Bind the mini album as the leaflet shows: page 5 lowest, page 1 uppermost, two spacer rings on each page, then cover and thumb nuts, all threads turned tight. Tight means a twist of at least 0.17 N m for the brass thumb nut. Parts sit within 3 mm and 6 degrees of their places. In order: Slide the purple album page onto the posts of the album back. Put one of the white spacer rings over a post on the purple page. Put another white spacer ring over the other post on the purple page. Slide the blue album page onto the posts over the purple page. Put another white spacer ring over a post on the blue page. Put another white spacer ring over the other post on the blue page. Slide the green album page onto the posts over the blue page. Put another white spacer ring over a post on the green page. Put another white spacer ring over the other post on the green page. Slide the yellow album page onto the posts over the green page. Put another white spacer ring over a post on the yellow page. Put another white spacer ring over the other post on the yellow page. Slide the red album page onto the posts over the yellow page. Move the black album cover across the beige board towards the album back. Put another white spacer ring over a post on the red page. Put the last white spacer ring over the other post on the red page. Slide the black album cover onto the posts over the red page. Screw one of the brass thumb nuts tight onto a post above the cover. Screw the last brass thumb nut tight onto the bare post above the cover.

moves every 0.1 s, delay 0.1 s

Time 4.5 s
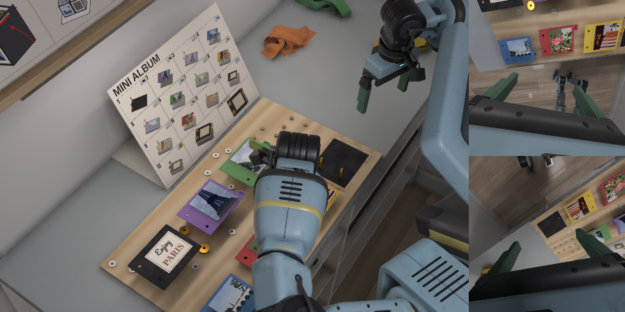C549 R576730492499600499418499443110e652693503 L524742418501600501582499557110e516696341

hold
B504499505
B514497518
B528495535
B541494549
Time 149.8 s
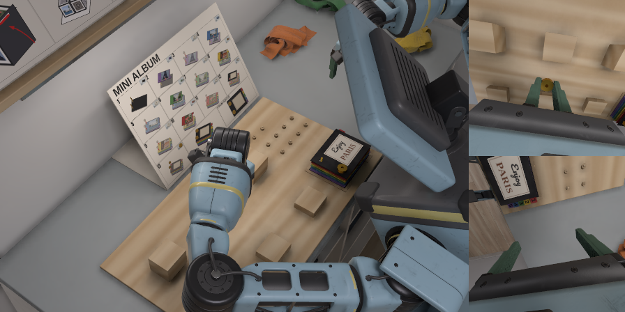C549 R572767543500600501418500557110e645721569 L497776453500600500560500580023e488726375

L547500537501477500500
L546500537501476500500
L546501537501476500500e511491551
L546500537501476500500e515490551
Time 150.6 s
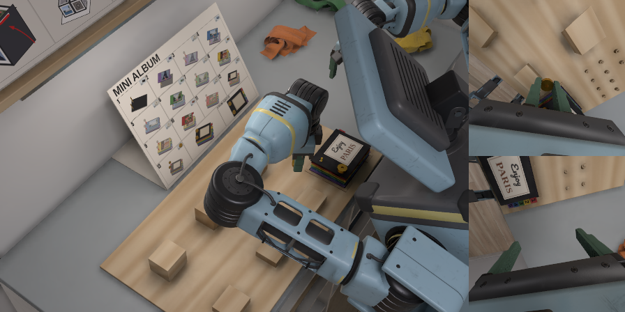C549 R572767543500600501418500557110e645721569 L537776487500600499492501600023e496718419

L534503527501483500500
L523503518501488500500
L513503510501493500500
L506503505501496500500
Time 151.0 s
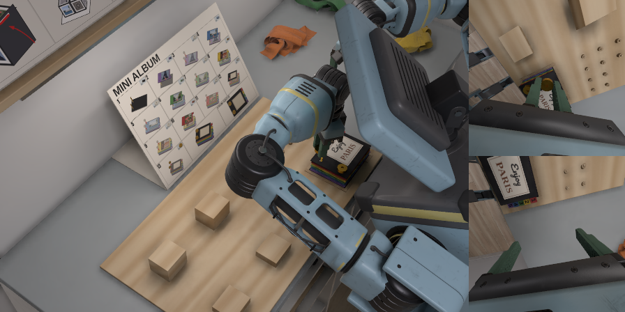C549 R573767543500600501418500557110e645721569 L550777497500600499470500595023e506717434

L502502502
L500502501
L500502500
hold
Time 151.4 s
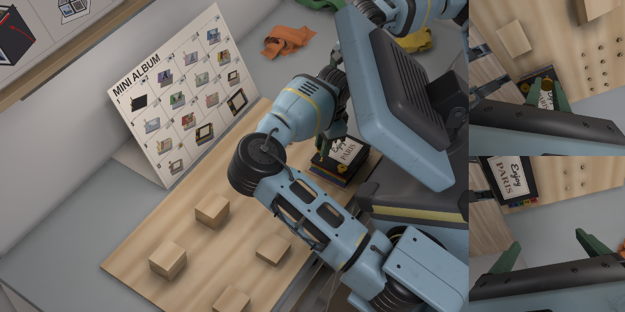C549 R572767543500600501418500557110e645721569 L551779498500600500468500595023e507718436

hold
L500501500
hold
hold
hold
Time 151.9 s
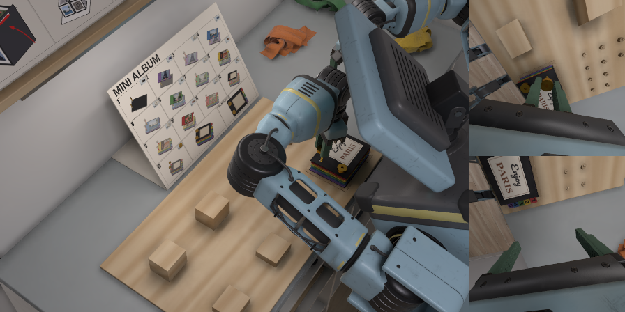C549 R572767543500600501418500557110e645721569 L551779498500600500468500595023e507718436

hold
L502505502
L504512503
L504515503
L502515501
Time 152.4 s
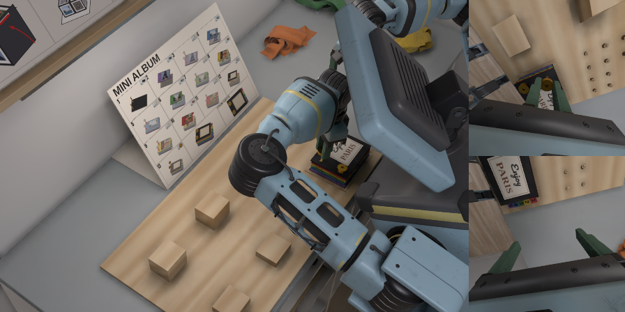C549 R573767543500600501418500557110e645721569 L552782499500600500468500595023e507719437

L501513500
L500510500
L500506500
L500504500
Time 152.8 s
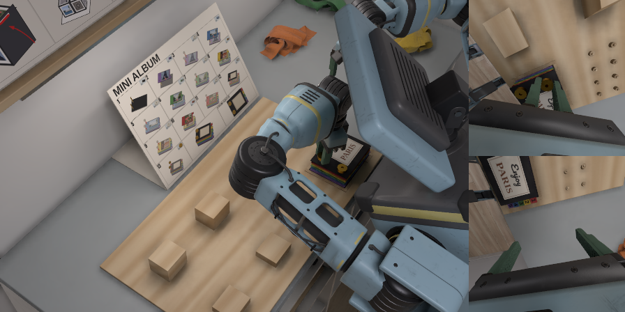C549 R572767543500600501418500557110e645721569 L552788499500600500468500595023e508723438

L500502500
hold
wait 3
L500501500500524500500e500500500
L500501500499548500500
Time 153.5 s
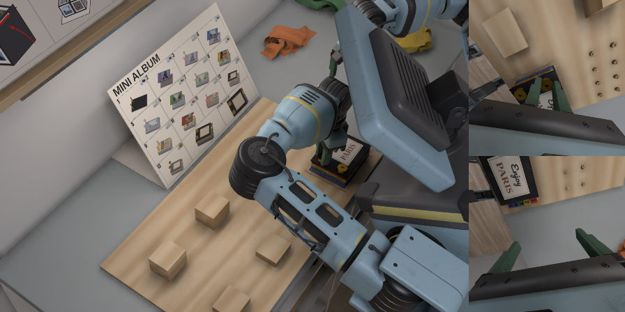C549 R572767543500600501418500557110e645721569 L552788499500600500472500596023e508723438

L500501500499555500500
L500501500499556500500e499506500
L500501500499556500500
L500501500498556500500
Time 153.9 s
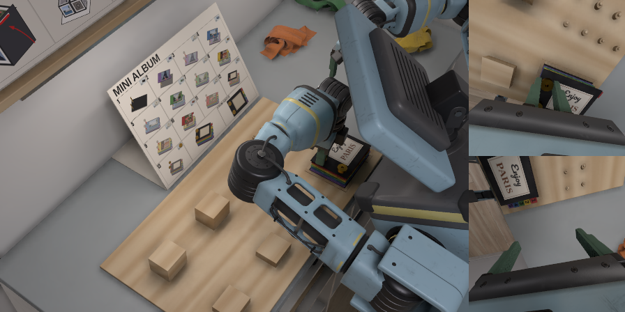C549 R572767543500600501418500557110e645721569 L552788499500600501552500585023e507725438

L501501500498556500500
L501501500498556500500e501504502
L501501501499556500500
L501501501499556500500
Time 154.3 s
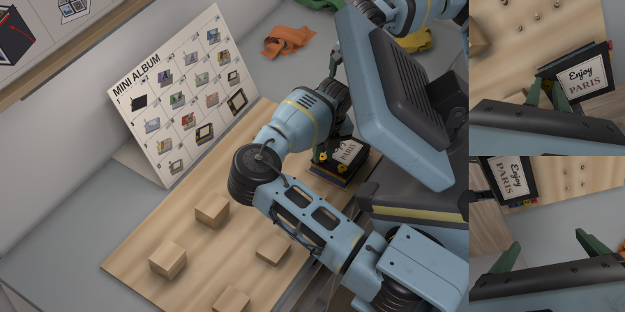C549 R572767543500600501418500557110e645721569 L552788499500600500599500517023e506728438

L501501501499556500500e501504502
L501501501499556500500
L501501501499556500500
L501501501499556500500e500503500
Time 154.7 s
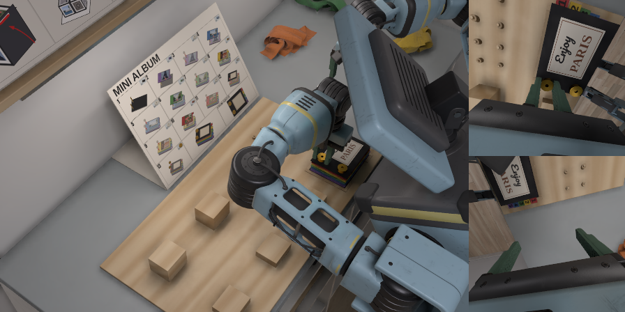C549 R572767543500600501418500557110e645722569 L552788499500600500578500437023e506730438

L502501501499556500500
L502501501499556500500
L502501501499556500500
L502501501499556500500e500500500
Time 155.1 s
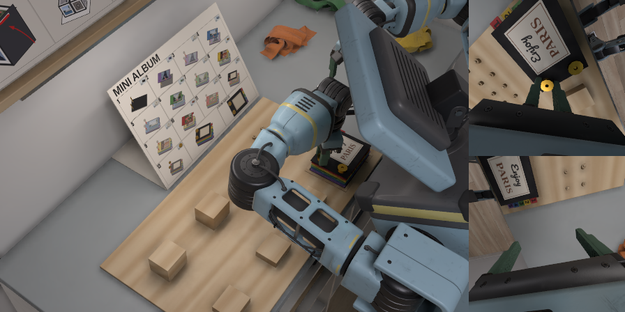C549 R572767543500600501418500557110e645721569 L551788499500600500504500400023e506731438

L502500500499556500500
L502500500499556500500
L502500500498556500500
L502500500498556500500
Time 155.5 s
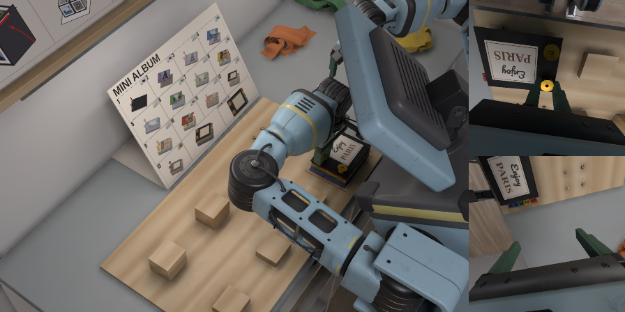C549 R572767543500600501418500557110e645721569 L552788499500600501428500431023e506732438

L502500500499556500500e500501500
L502500500499556500500
L501500500499556500500
L501500500499552500500
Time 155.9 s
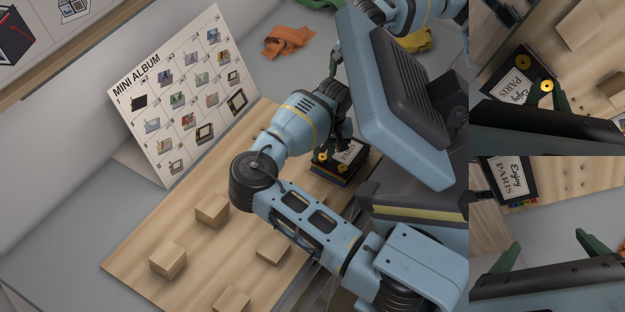C549 R572767543500600501418500557110e645721569 L552788499500600500400500509023e506734438

L501500500499532500500
L501500500499511500500
hold
hold
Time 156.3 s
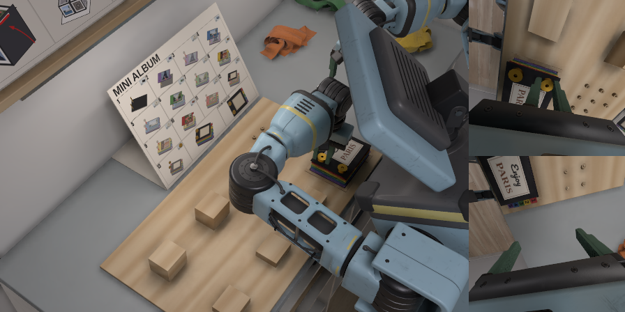C549 R572767543500600501418500557110e645721569 L552788499500600500411500547023e506735438

L501500500500475500510e500496500
L500500500501451500508
L500500500501442500500e500497500
L500500500501442500500
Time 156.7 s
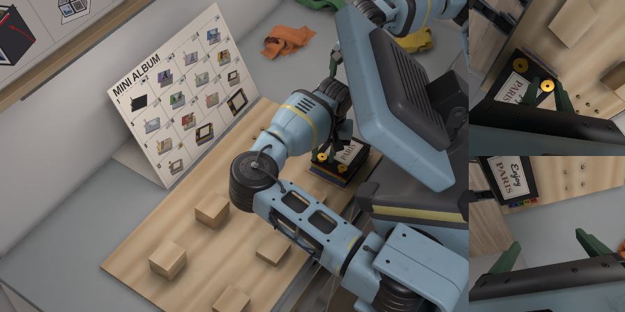C549 R573767543500600501418500557110e645721569 L552788499500600500400500501031e506734438

L500500500501442500500e501496501
L500500500501441500500
L500499500501441500500
L500499500501442500500e499496498
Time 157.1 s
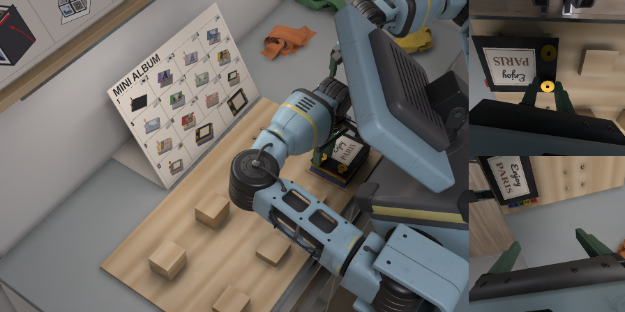C549 R573767543500600501418500557110e645721569 L552788499500600500437500423031e506733438

L500500500501442500500
L500500500501441500500e500494499
L500501500501441500500
L500500500501442500500
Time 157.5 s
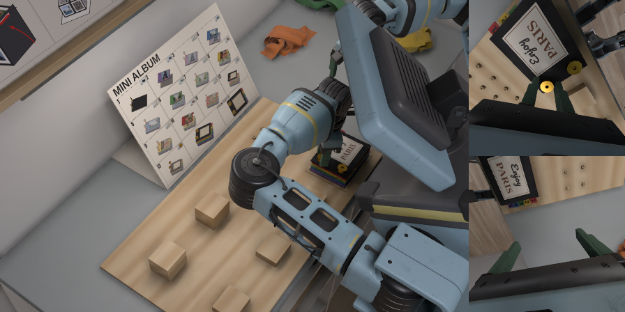C549 R572767543500600501418500557110e645721569 L552788499500600500520500402031e506731438

L500500499501442500500e500498500
L500500500501442500500
L500500500501441500500e500494499
L500500500501441500500
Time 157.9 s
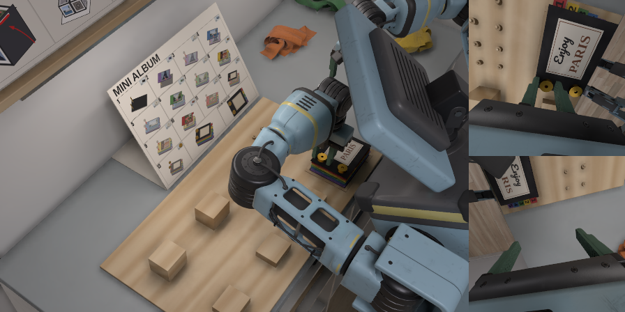C549 R573767543500600501418500557110e645721569 L552788499500600500589500453031e506730438

L500500500501442500500e500494499
L500501500501442500500
L500499500501442500500e500494499
L500499500501441500500
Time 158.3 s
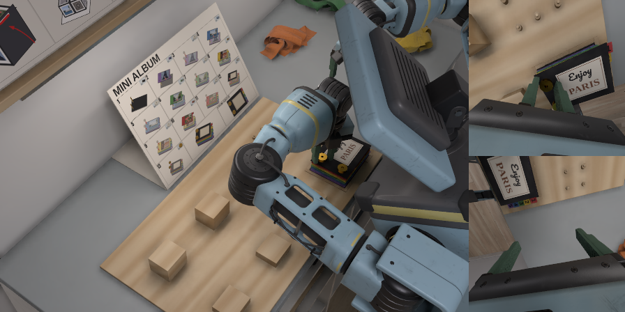C549 R572767543500600501418500557110e645721569 L552788499500600500587500549031e507727438

L500500500501441500500e501493500
L500500500501442500500
L499500500501442500500
L500500500502442500500e500493498
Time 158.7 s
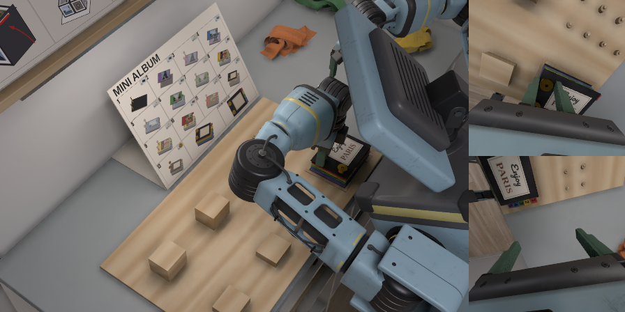C549 R573767543500600501418500557110e645721569 L552788499500600500527500596031e507725438

L500500500502441500500
L500500500501449500485e502492500
L500500500500491500500
L500500500499535500500
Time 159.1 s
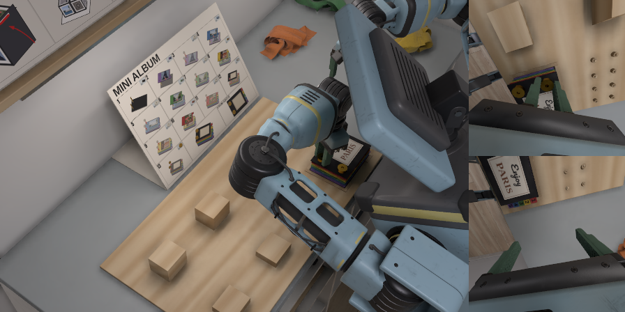C549 R572767543500600501418500557110e645721569 L552788499500600500455500589023e508722438

L500500500499555500500
L500500500499559500500e498506500
L500500500499559500500
L501500500498559500504
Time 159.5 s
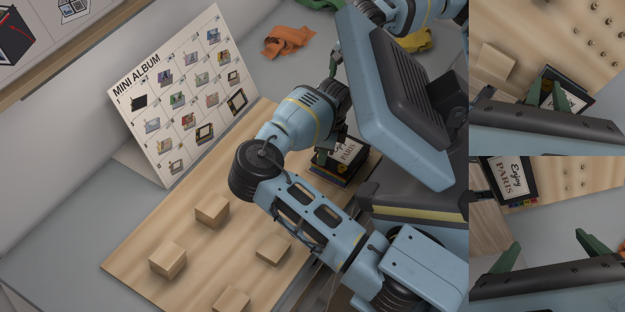C549 R573767543500600501418500557110e645721569 L552788499500600501543499590022e507725438

L501501500498558500500e500505501
L500501501498558500500
L501500501499559500500
L501500501499559500500e501504502
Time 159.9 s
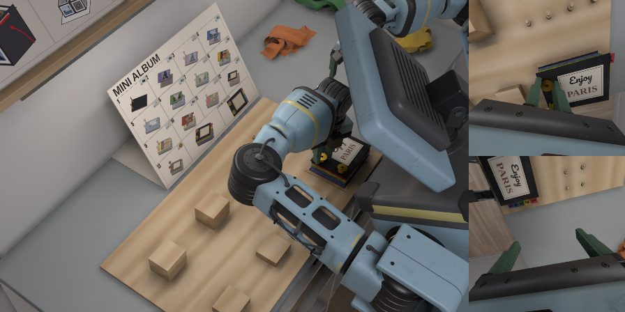C549 R572767543500600501418500557110e645721569 L552788499500600500594500534023e506727438

L501500501499559500500
L501500501499559500500
L501500501499559500500e500502500
L501501501499558500500
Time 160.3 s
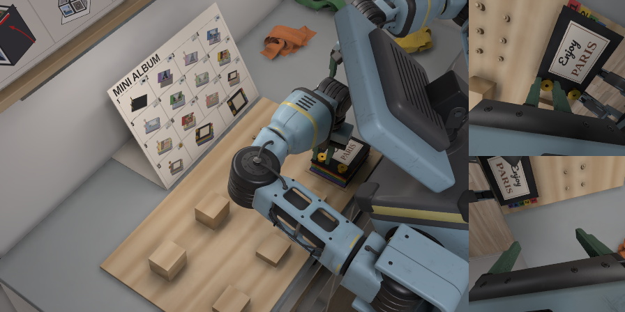C549 R572767543500600501418500557110e645721569 L552788499500600500585500448023e506730438

L502501501499558500500
L502500501499559500500
L502500501499559500500e499502499
L502501500499559499500
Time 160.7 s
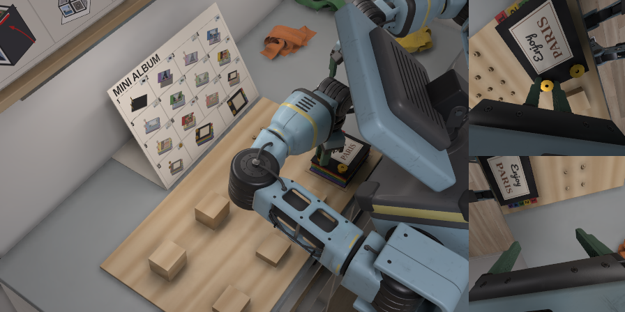C549 R572767543500600501418500557110e645721569 L552788499499600500513500401023e506731438

L502501500499559500500
L502500500498559500500
L502500500498559500500e500501500
L502500500499559500500
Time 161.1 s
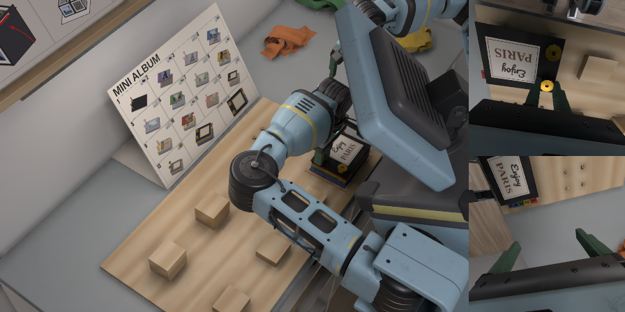C549 R572767543500600501418500557110e645721569 L552788499500600500431500428023e506733438

L502500500499559500500
L501500500498559500500
L501501500498558500500e500500500
L501500500499554500500
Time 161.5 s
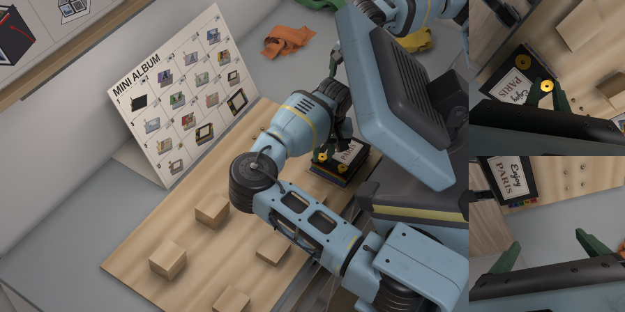C549 R572767543500600501418500557110e645721569 L552789499500600500400500508023e506734438

L501500500499534500500
L501500500500512500500
L501500500500502500500
hold
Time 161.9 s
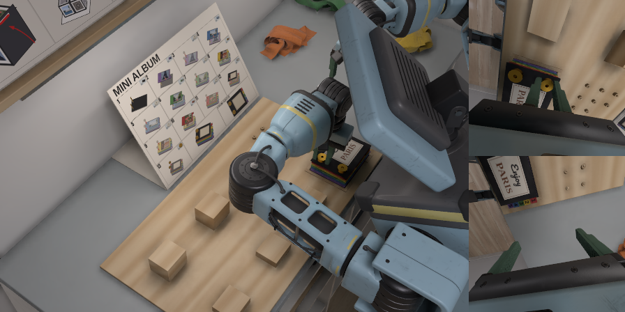C549 R572767543500600501418500557110e645721569 L552789499500600500412500548023e506734438

L501500500500496500510
L501500500500475500508
L500500500501453500500e500497500
L499500500501443500500
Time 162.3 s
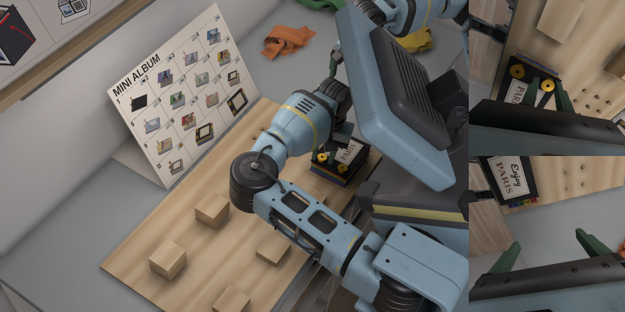C549 R573767543500600501418500557110e645721569 L552789499500600500403500524031e506734438

L499500499501442500500e500497500
L500500500501441500500
L500500500501441500500e501496501
L500500500501442500500
